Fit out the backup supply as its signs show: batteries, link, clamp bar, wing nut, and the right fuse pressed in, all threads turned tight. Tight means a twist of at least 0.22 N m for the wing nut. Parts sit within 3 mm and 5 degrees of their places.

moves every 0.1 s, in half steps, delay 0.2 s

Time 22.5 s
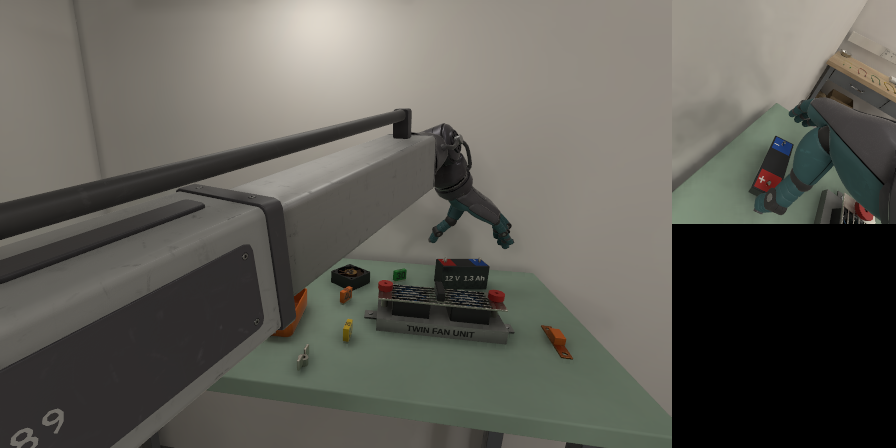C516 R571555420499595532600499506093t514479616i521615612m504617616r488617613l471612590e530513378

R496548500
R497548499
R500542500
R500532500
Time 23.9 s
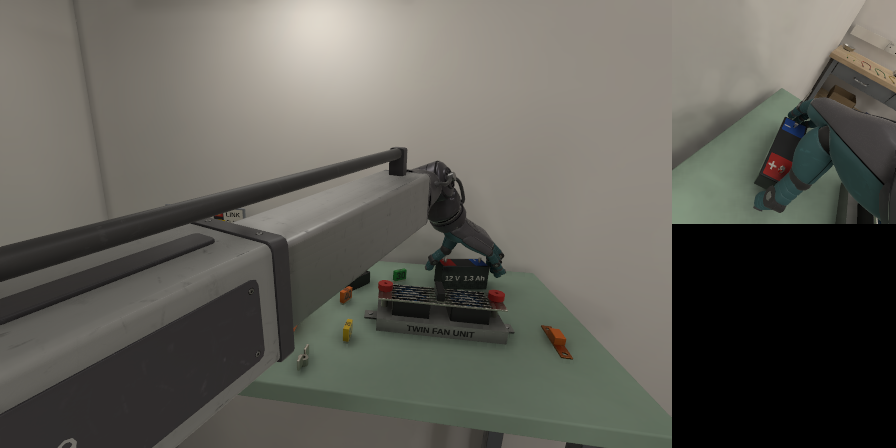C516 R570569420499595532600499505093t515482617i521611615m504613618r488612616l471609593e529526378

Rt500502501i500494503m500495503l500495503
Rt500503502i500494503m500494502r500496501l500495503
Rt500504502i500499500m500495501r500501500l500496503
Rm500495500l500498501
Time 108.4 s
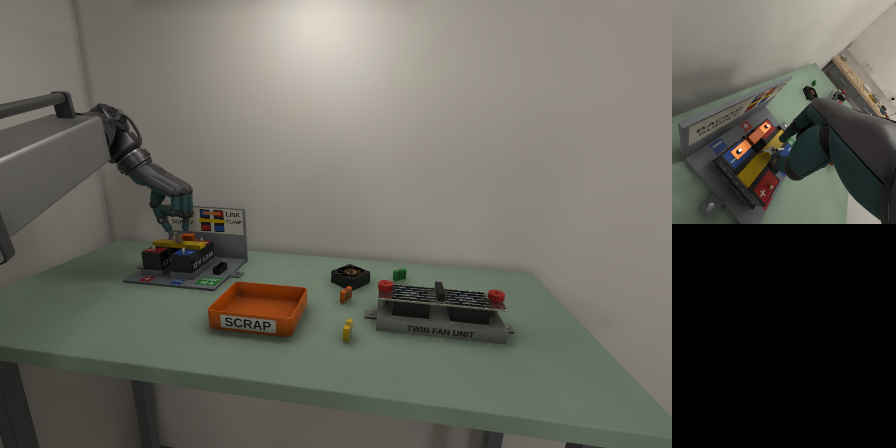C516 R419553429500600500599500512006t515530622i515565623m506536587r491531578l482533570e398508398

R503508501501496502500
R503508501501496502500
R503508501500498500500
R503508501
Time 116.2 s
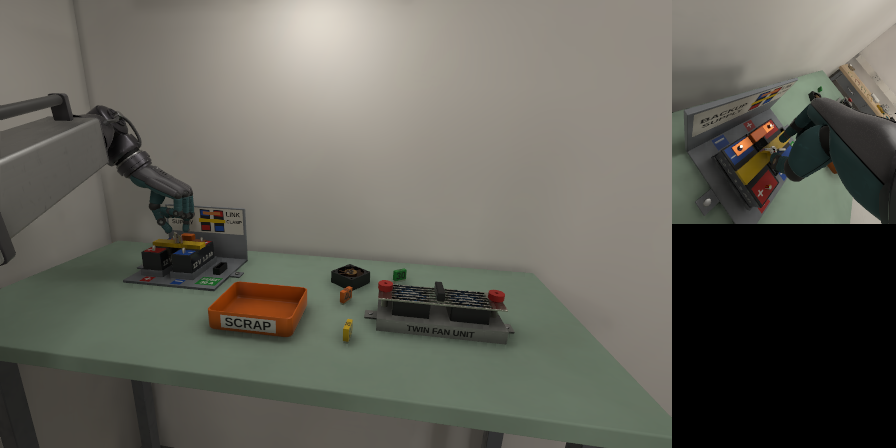C516 R419554429500600500598500519005t515530622i515565623m506536587r491531578l482533570e398509396

R503498501500508500500
R501498502500504500500
hold
hold
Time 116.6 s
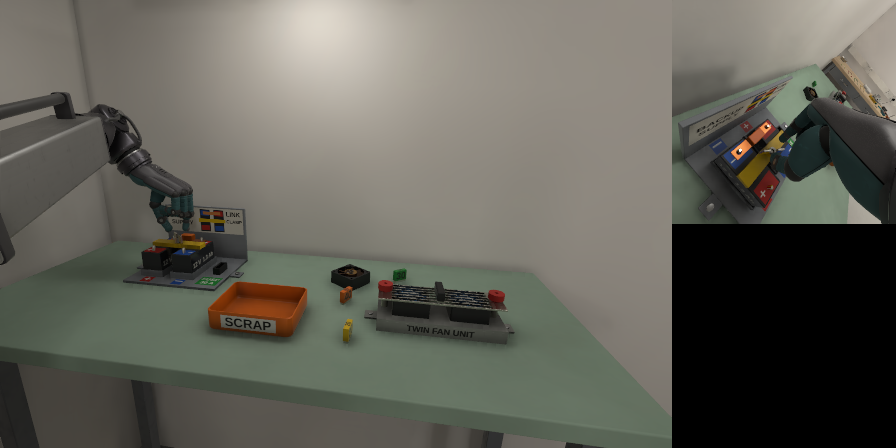C516 R419553430500600501599500512005t515530622i515565623m506536587r491531578l482533570e398508398

R502500499
hold
R502502499501498502500
R503506501501496502500
R503508501500496500500
R503508501500496500500
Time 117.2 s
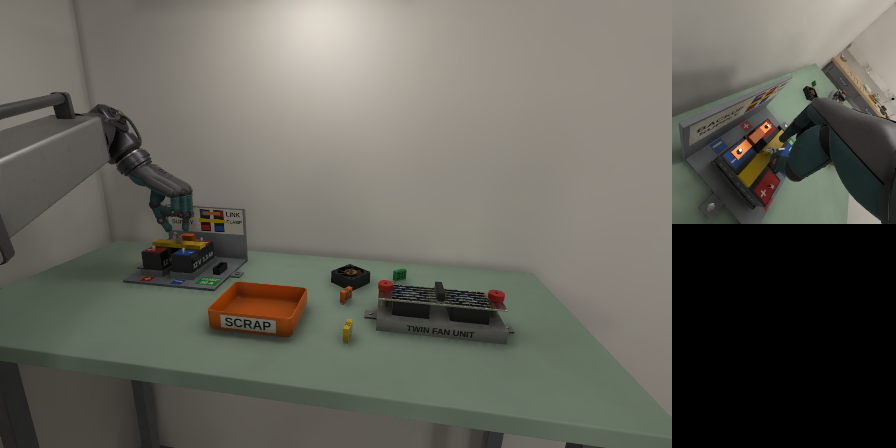C516 R418553429500600501599500512005t515530622i515565623m506536587r491531578l482533570e397508398

R503508501
R503508501
R502508499
R502508499
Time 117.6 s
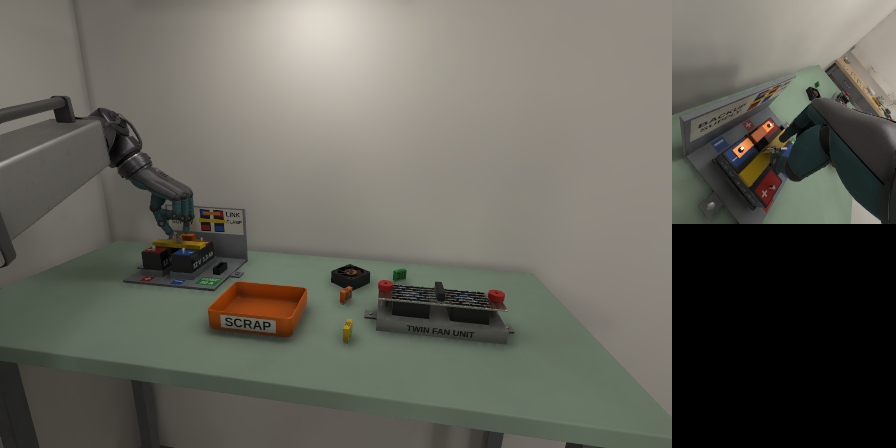C516 R419555430500600501599500515005t515530622i515565623m506536587r491531578l482533570e398510397

R501508502
R501508502
R502508499
R502508499
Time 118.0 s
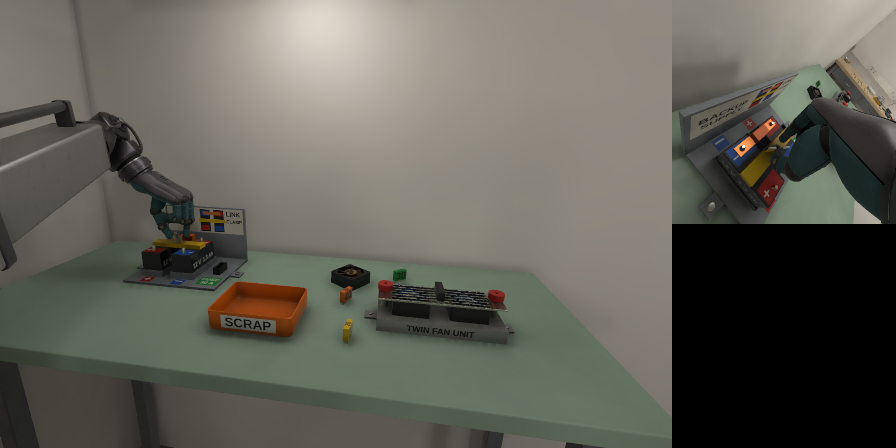C516 R419557430500600501599500515005t515530622i515565623m506536587r491531578l482533570e398511397

hold
hold
R503500501
hold
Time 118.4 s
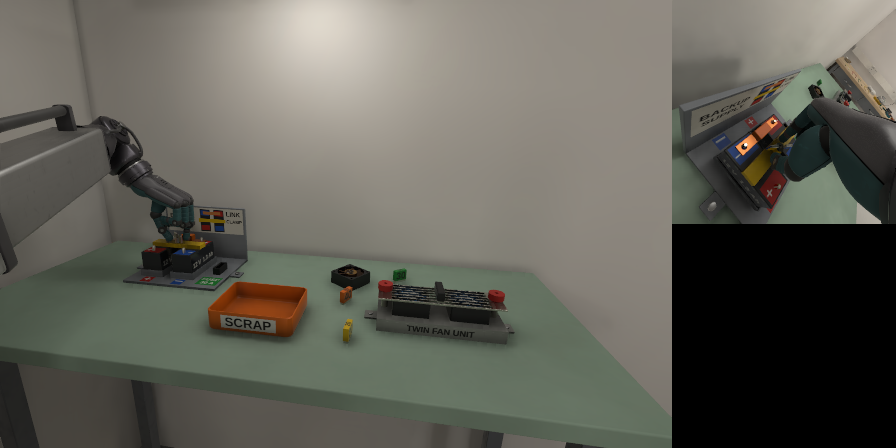C516 R419559429500600501599500515005t515530622i515565623m506536587r491531578l482533570e398513397

R503500501500502500500
R503498501500516500500
R502498499500530500500
R501500502498536501500
R501500502498536501500
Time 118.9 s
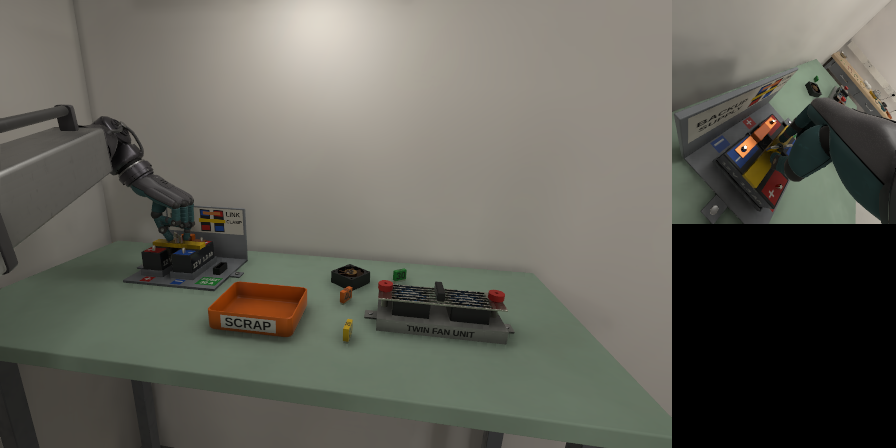C516 R419559430500600501600500507005t515530622i515565623m506536587r491531578l482533570e397513399

R503500501500536500500
R502500499500534500500
R503500501498522501500
R503498501
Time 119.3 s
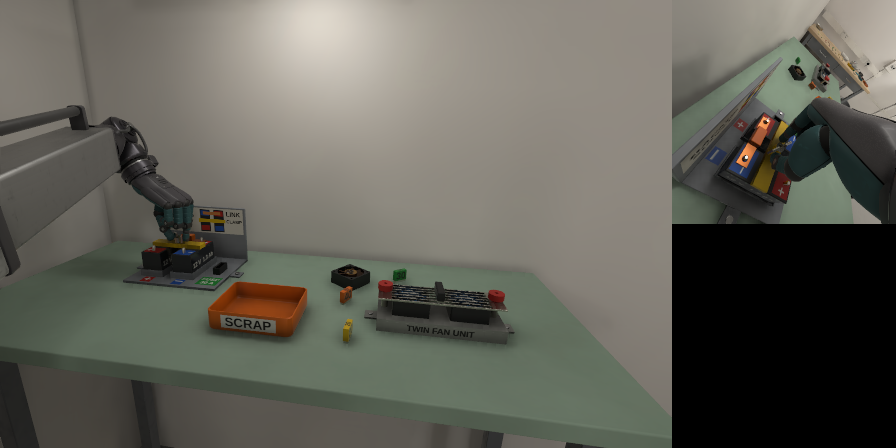C516 R419559430500600501598500479005t515530622i515565623m506536587r491531578l482533570e397513406

hold
R503500501500500500500
R503500501500498500500
R503500501500480500500
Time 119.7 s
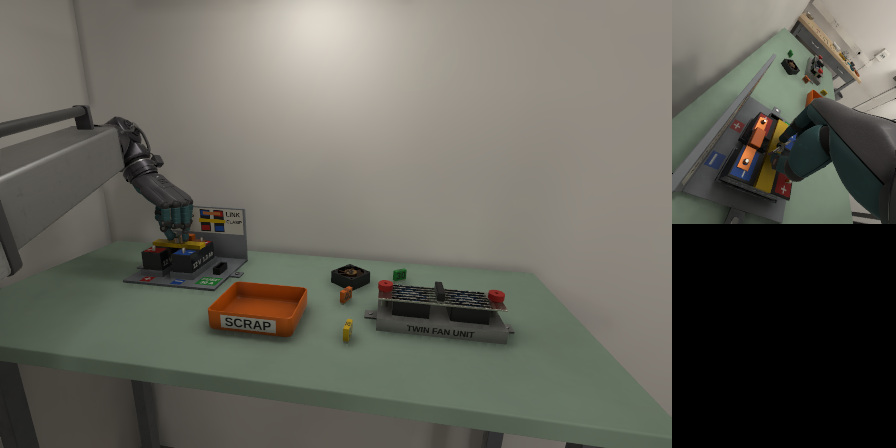C516 R418559430500600500596500473006t515530622i515565623m506536587r491531578l482533570e397513409

R502500499500462500500
R502498499500452500500
R502498499500452500500
R502500499502454499500
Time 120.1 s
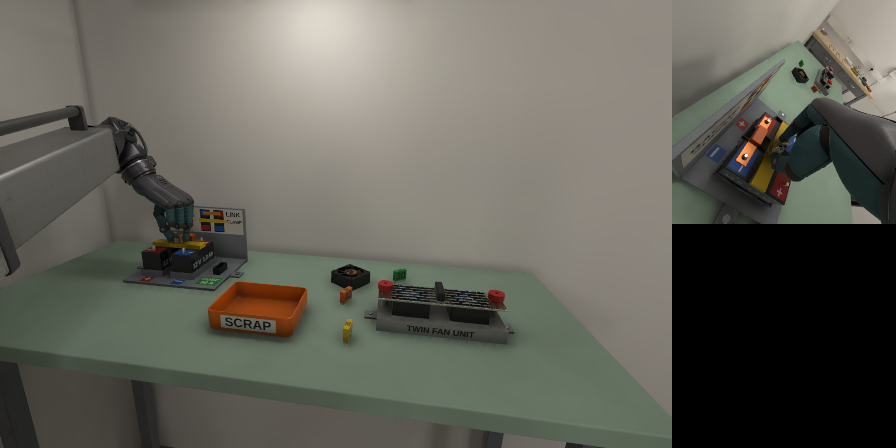C516 R419559429500600500600500492006t515530622i515565623m506536587r491531578l482533570e397513405

R502498499503460501500
R501490502501476502500
R503482501
R503480501
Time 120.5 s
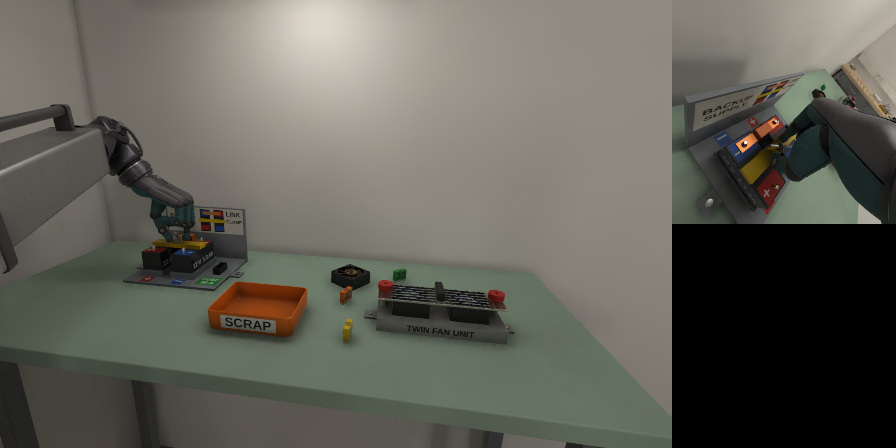C516 R419558429500600501597500523006t515530622i515565623m506536587r491531578l482533570e398513396

R502482499500502500500
R502488499500508500500
R503492501500514500500
R503494501500516500500
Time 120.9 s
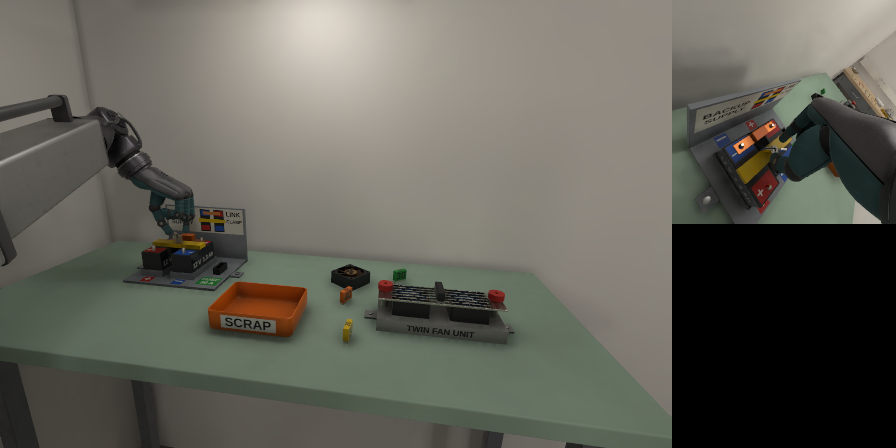C516 R419554429500600500597500524006t515530622i515565623m506536587r491531578l482533570e399509395

R502494499500516500500
R502496499500512500500
R503498501500508500500
R503498501
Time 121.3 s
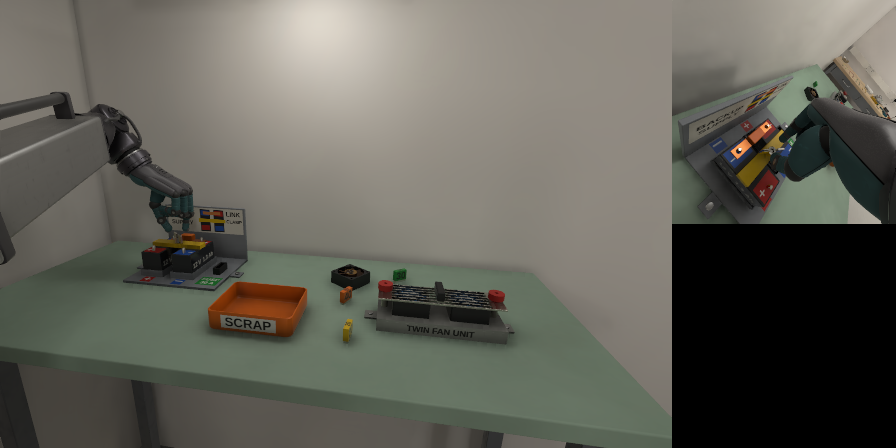C516 R419553429500600501599500512006t515530622i515565623m506536587r491531578l482533570e398508398

hold
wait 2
R503502501500498500500
R503506501500496500500
R500508500500494500500
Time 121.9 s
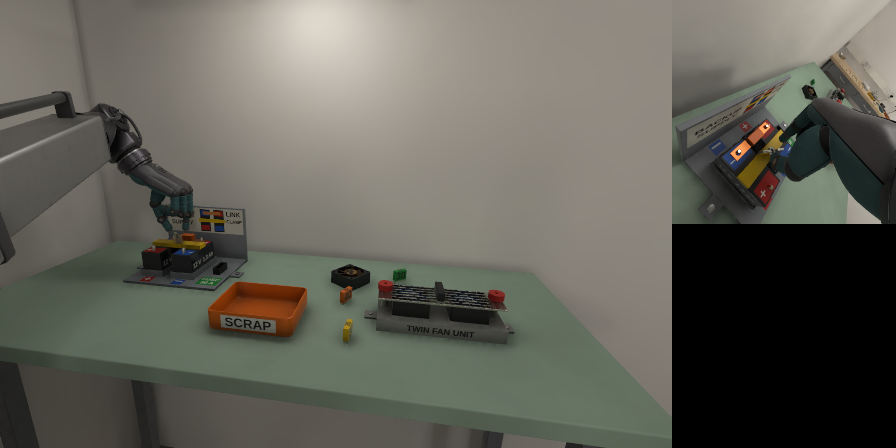C516 R419553429500600501600500510006t515530622i515565623m506536587r491531578l482533570e398508399

R500508500500494500500
R503508501500496500500
R503508501
R503508501
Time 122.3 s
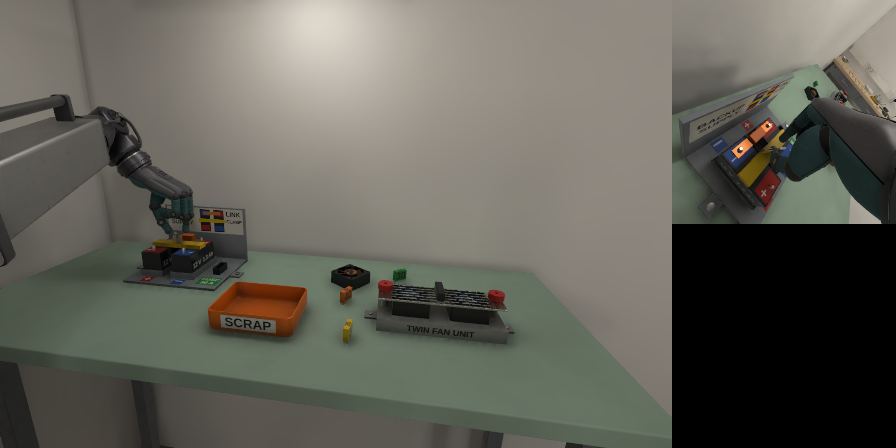C516 R419554429500600501599500514006t515530622i515565623m506536587r491531578l482533570e398509398

R502508499
R502508499
R501508502
R501508502
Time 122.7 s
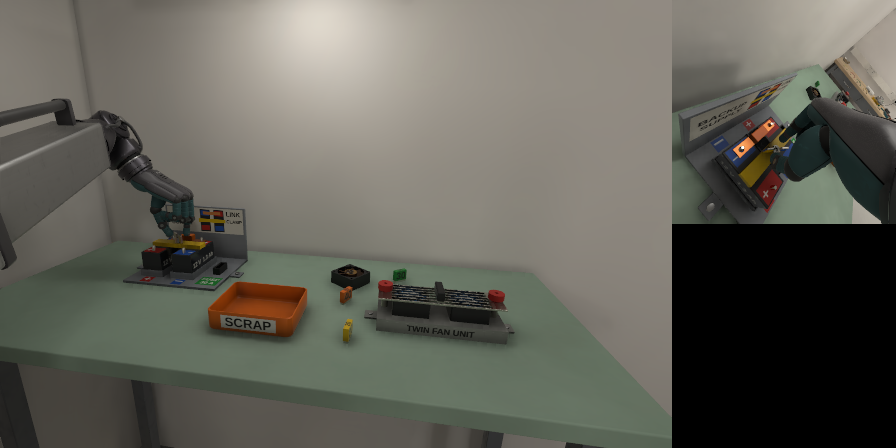C516 R419556429500600501599500514006t515530622i515565623m506536587r491531578l482533570e398511397

R503510501
hold
R502502499
hold
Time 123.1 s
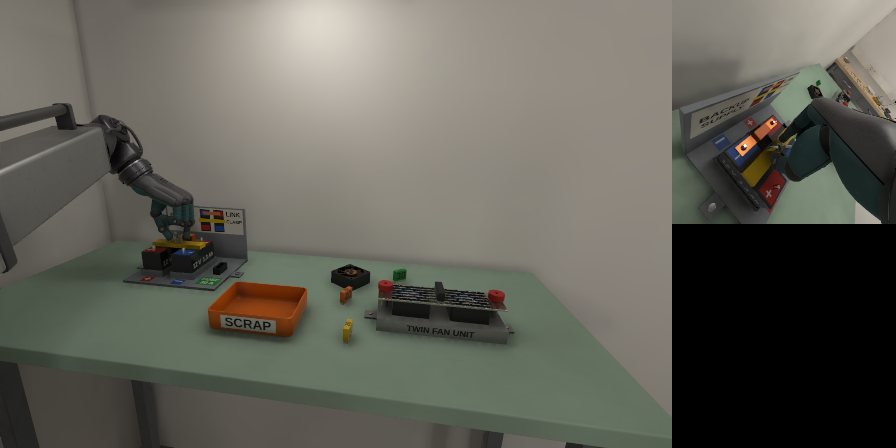C516 R419558430500600501599500514006t515530622i515565623m506536587r491531578l482533570e398513397

hold
hold
R503500501500514500500
R503500501500530500500
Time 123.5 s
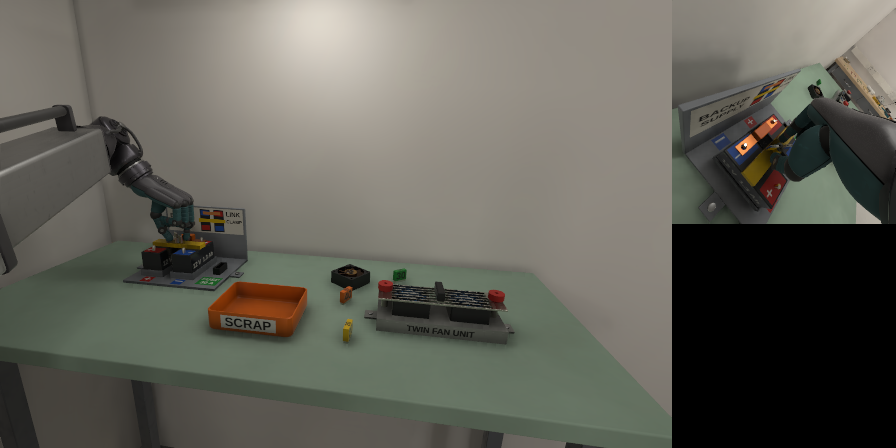C516 R419559429500600501599500514006t515530622i515565623m506536587r491531578l482533570e398513397

R501498502500536500500
R503498501498538501500
R503500501498538501500
R503500501500534500500
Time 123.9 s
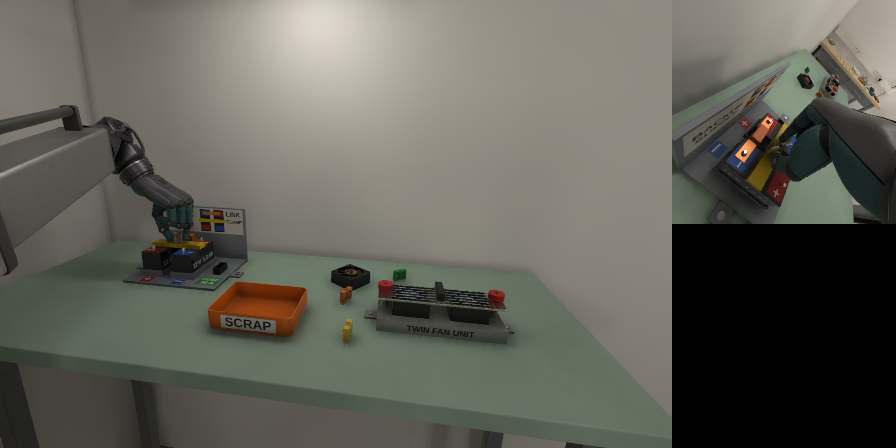C516 R419559429500600501600500493006t515530622i515565623m506536587r491531578l482533570e397513402

R503500501500520500500
hold
hold
R503500501500482500500
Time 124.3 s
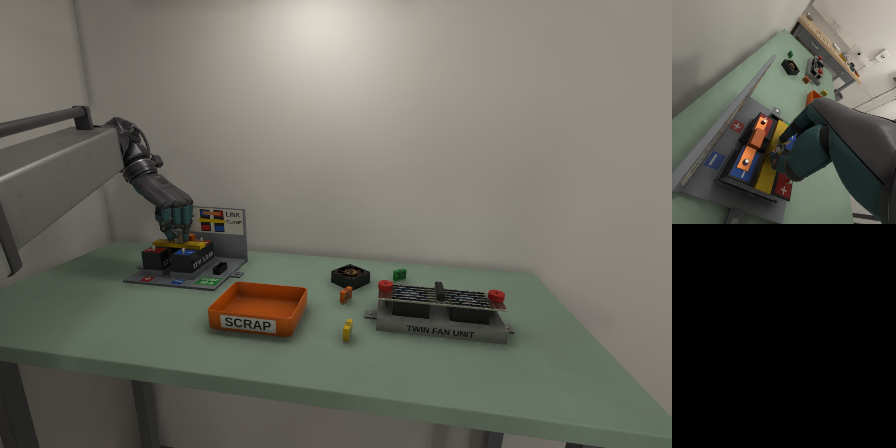C516 R419559429500600501596500473006t515530622i515565623m506536587r491531578l482533570e397513409

R503500501500462500500
R502498499500452500500
R500498500500450500500
R500498500501452502500
